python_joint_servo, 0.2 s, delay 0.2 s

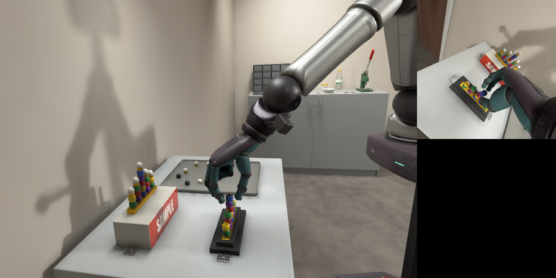R joints -33 39 -13 88 -19 21 41, 632 221 90, 0 0 -100, 100 1 0, 22, tips 14 29 125, 24 65 125, 6 65 125, -10 40 61, -22 40 55. Torso joints 634. Base. Camera 691 768 365, -3 -96 -26, -100 5 -5
arm.servo_j([-0.581, 0.680, -0.230, 1.529, -0.324, 0.370, 0.707])
arm.gripper.move(0.022)
arm.move_thumb(0.014, 0.029, 0.125)
arm.move_index(0.024, 0.065, 0.125)
arm.move_middle(0.006, 0.065, 0.125)
arm.move_ring(-0.010, 0.040, 0.061)
arm.move_little(-0.022, 0.040, 0.055)
torso.move(0.634)
base.move(0.000, 0.000, 0.000)

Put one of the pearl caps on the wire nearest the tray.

arm.servo_j([-0.536, 0.645, -0.204, 1.523, -0.313, 0.401, 0.662])
arm.gripper.move(0.020)
arm.move_thumb(0.015, 0.029, 0.125)
arm.move_index(0.024, 0.064, 0.125)
arm.move_middle(0.006, 0.064, 0.126)
arm.move_ring(-0.010, 0.040, 0.064)
arm.move_little(-0.021, 0.039, 0.059)
